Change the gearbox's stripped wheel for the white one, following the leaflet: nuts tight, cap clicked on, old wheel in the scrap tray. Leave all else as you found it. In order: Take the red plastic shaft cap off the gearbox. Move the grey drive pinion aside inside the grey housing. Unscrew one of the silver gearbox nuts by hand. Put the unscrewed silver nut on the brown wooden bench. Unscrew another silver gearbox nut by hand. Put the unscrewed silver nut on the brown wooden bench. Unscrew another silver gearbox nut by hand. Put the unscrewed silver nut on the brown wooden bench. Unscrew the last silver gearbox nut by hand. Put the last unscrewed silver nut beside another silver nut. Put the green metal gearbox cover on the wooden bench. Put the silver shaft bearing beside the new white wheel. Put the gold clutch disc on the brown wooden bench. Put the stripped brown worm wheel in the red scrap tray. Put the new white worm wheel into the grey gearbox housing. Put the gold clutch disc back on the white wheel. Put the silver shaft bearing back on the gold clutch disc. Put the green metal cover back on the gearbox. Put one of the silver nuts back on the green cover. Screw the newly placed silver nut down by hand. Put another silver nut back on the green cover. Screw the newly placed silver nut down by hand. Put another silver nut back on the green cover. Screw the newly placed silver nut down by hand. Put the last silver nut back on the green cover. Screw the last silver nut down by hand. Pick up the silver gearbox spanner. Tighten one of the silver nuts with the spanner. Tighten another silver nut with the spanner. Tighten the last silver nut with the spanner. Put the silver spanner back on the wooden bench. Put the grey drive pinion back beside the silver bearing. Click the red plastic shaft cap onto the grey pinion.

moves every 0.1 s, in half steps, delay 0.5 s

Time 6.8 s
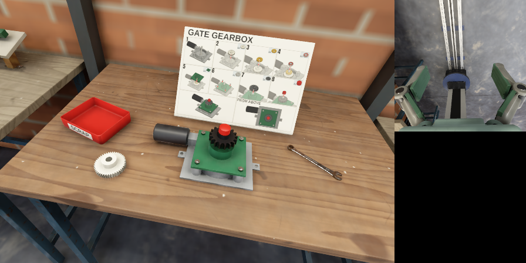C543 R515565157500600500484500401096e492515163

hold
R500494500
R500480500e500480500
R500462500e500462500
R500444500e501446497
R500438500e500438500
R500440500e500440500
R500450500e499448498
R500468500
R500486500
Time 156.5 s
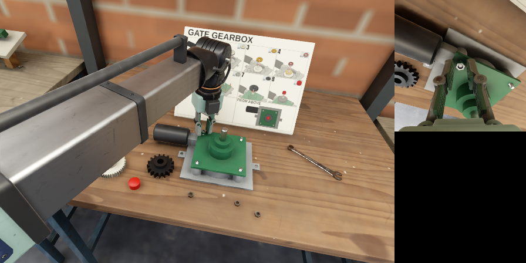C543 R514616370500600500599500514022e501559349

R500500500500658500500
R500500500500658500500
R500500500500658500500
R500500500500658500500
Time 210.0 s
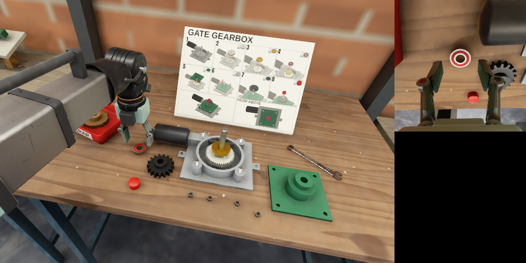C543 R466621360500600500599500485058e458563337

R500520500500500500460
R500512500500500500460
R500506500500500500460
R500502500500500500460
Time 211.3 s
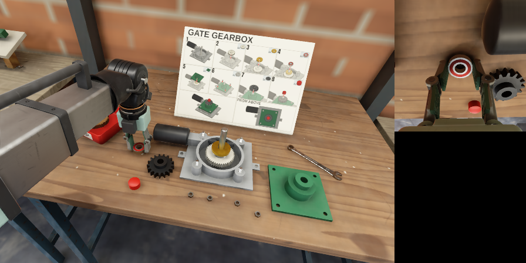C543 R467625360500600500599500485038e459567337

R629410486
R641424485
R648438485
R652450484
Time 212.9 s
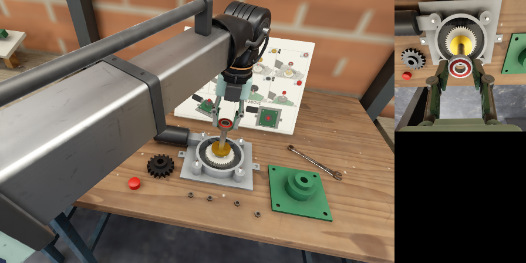C543 R526594354500600500599500485038e511540334

R500520500
R500524500
R500534500
R500560500
R500584500
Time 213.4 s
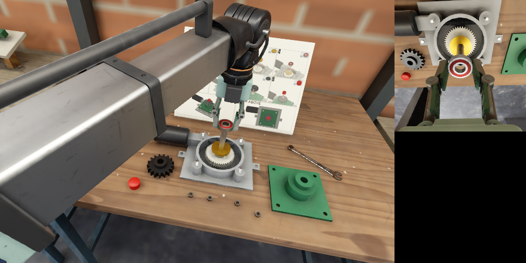C543 R526595354500600500599500485038e511541334

R500582500
R500564500
R499540498
R500526500
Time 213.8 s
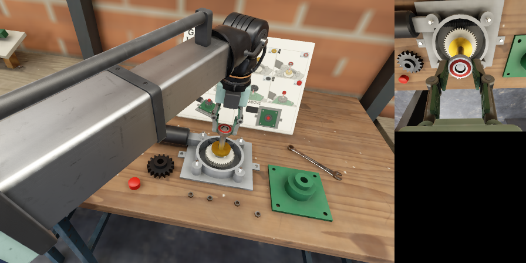C543 R526601354500600500599500485038e511545334

hold
hold
hold
R500502500500500500516
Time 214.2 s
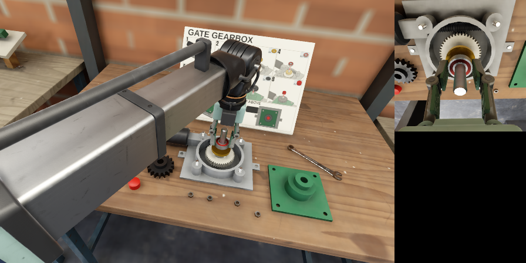C543 R526612354500600500599500485038e511555334

hold
hold
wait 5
R500494500
R500464500
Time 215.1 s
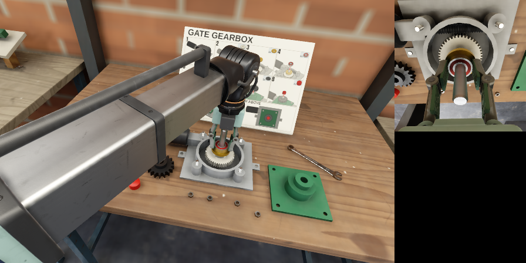C543 R526614354500600500599500485038e511557334

R500430500
R500402500
R502394499500500500508
R514408493
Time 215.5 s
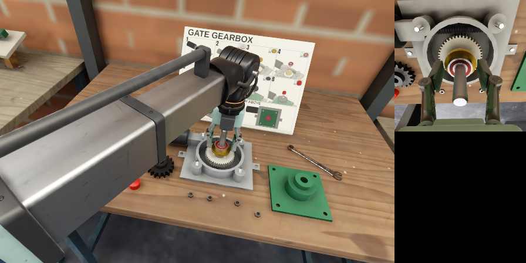C543 R526614354500600500599500485054e511557334

R533432484
R570464471
R601494456
R626516447
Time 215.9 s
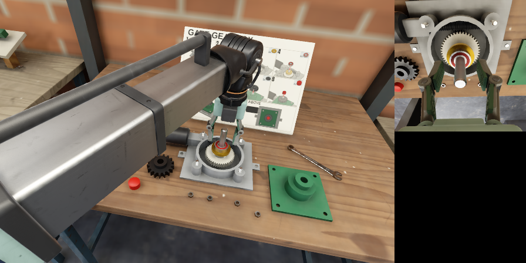C543 R526601354500600500599500485056e511546334

R637532441
R640544439
R640552439
R636558440
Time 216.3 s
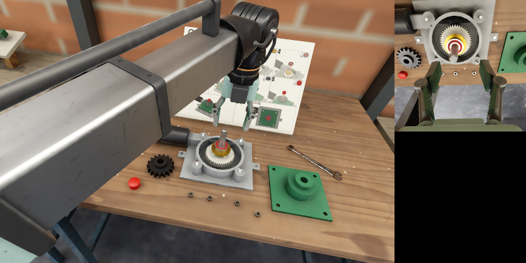C543 R532593351500600500599500485062e519539331

R629560444
R608558452
R583550465
R548534479
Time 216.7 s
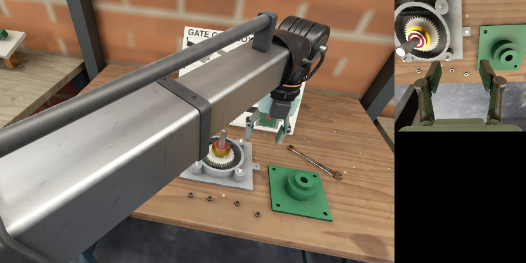C543 R554598341499600500599501485062e539544323

R524518488
hold
R502502499
hold
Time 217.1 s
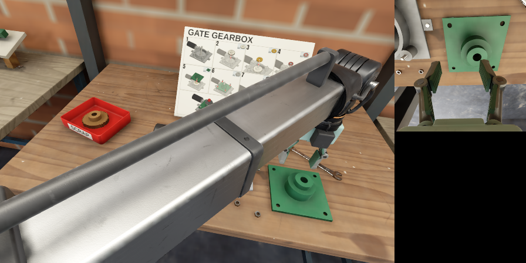C543 R575608332499600500599501485062e555552317

hold
R500520500
R500538500
R500548500
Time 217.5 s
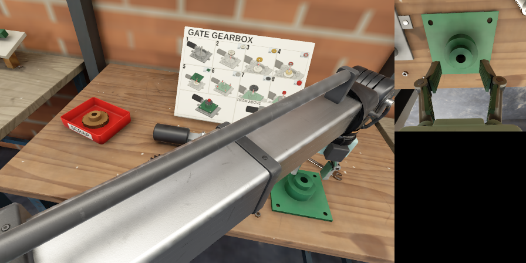C543 R578611331500600500599500485062e558554316

R500544500
R500532500
R500522500
hold
hold
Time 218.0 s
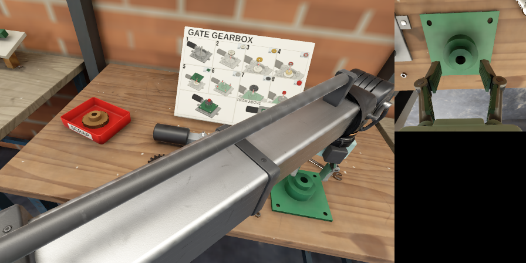C543 R578615331500600500599500485062e558558316

hold
R500500500500500500460
R500500500500500500460
R500500500500500500460
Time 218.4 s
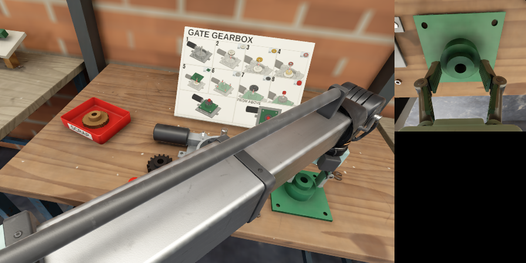C543 R578620331500600500599500485062e558562316

R500500500500500500460
R500500500500500500460
R500500500500500500490
R500494500500500500490
R500484500500500500490
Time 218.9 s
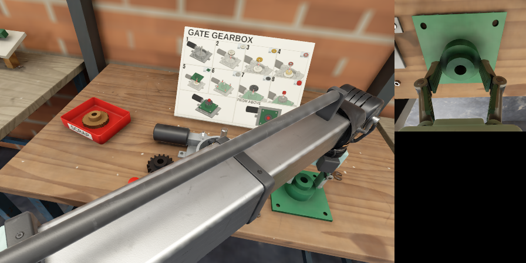C543 R578620331500600500599500485045e558562316

R492462503
R481438508
R463414516
R444394524
R427386531
R416384534
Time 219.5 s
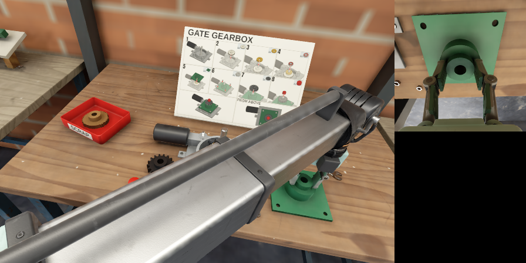C543 R578618331500600500599500485044e558560316

R408392539
R400400542
R393412545
R385428548
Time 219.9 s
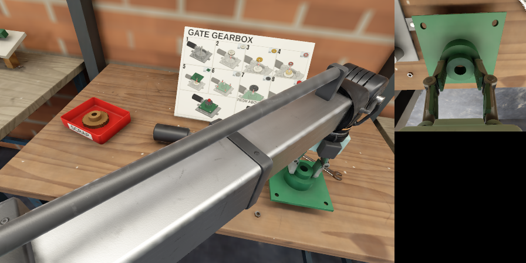C543 R572606333500600500599500485044e551547318

R377448551
R371470556
R377492551500498500500
R394510544
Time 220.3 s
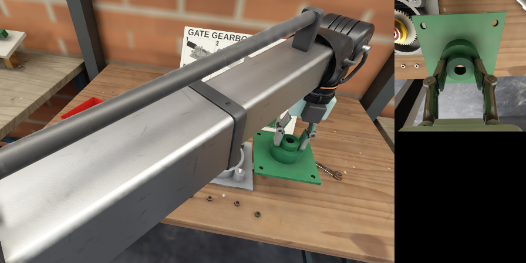C543 R557589340500600500599500485044e537533324

R426516530
R458512517
hold
hold
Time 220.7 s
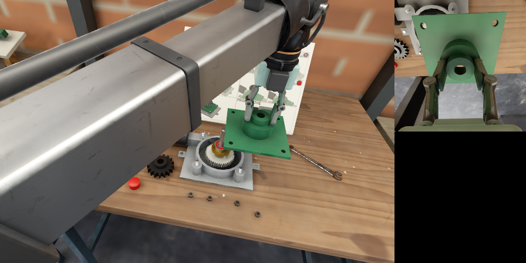C543 R538581348500600500599500485044e519528331

hold
hold
R500506500
R500514500
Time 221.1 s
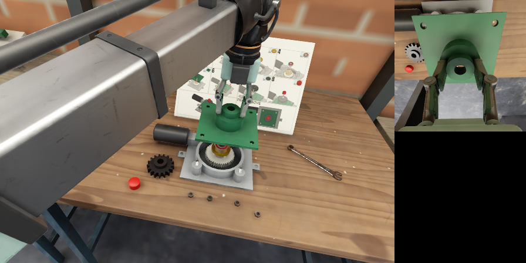C543 R526584353500600500599500486044e511531334

R500520500
R499520498
R499522498
R499532498
R500562500
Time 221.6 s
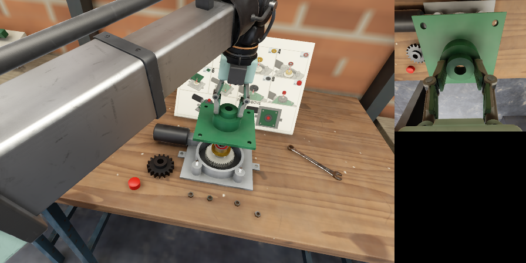C543 R526585354500600500599500486044e511532334

R500590500
R500588500
R500566500
R500540500
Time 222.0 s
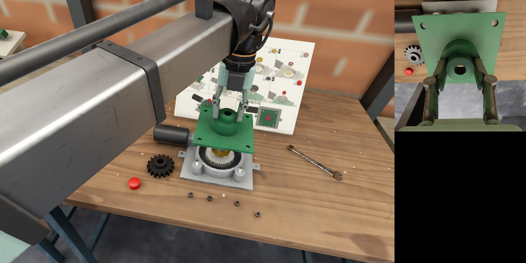C543 R526589354500600500599500486044e511535334

R499526498
R499520498
R499518498
R500518500
